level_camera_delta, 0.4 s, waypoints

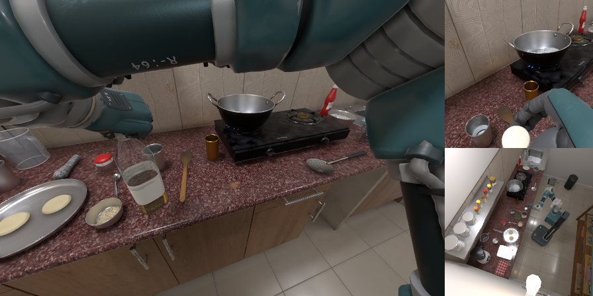R -208 147 278, -49 76 43, 67 1 74, 27, tips 14 23 124, 23 65 126, 6 65 126, -10 42 56, -22 41 51. Base. Head 2 35. Camera 1295, 0 58 82, 100 0 0

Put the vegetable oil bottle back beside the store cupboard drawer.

R502491500500500500485t505535488i498482494m499482492r500501500l500500500 B500500500
